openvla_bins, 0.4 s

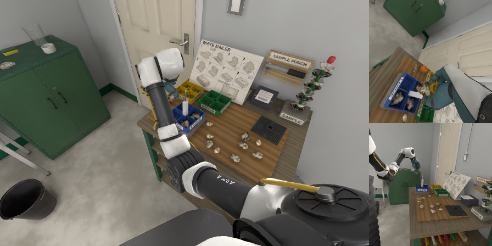R -48 -124 696, 35 48 81, -63 -52 58, 21, tips 15 21 124, 16 69 126, 7 45 62, -10 42 56, -22 42 51. Base. Head -24 49. Camera 694, 0 -65 -76

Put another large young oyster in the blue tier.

123 148 185 138 177 190 15 128 128 128 128 128 128 128 128 128 128 128 128 128 128 128 128 128 128 128 128
